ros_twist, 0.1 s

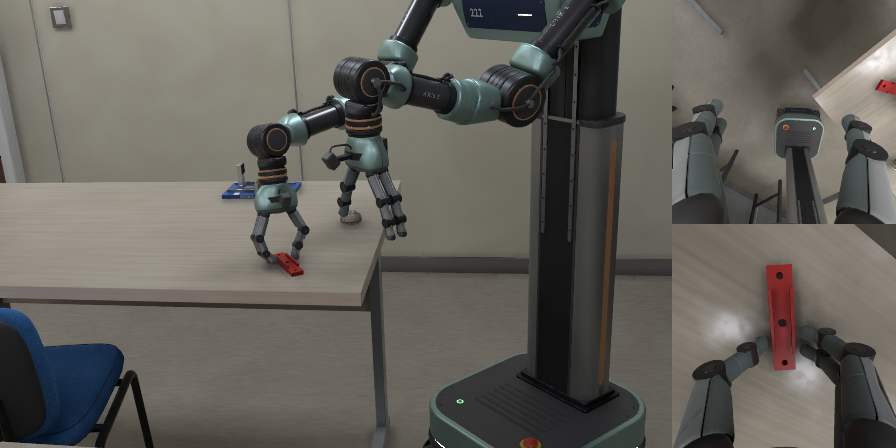R 599 -153 769, 8 21 -98, 98 -18 4, 35, tips 0 -27 146, 12 25 147, -12 26 147. L 598 157 925, 0 0 -100, 0 -100 0, 126, tips 0 75 145, 12 -74 147, -12 -74 147. Base. Camera 1330 1186 1366, -51 -79 -33, -83 56 -6

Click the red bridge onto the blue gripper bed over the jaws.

right_twist: {linear: {x: 0.000, y: 0.000, z: 0.000}, angular: {x: 0.00, y: 0.00, z: 0.00}}
right_gripper: {position: 0.025}
right_thumb: {thumb_x: 0.000, thumb_y: 0.000, thumb_z: 0.000}
right_index: {index_x: 0.000, index_y: 0.000, index_z: 0.000}
right_middle: {middle_x: 0.000, middle_y: 0.000, middle_z: 0.000}
left_twist: {linear: {x: 0.000, y: 0.000, z: 0.000}, angular: {x: 0.00, y: 0.00, z: 0.00}}
left_gripper: {position: 0.126}
left_thumb: {thumb_x: 0.000, thumb_y: 0.000, thumb_z: 0.000}
left_index: {index_x: 0.000, index_y: 0.000, index_z: 0.000}
left_middle: {middle_x: 0.000, middle_y: 0.000, middle_z: 0.000}
cmd_vel: {linear: {x: 0.000, y: 0.000}, angular: {z: 0.00}}
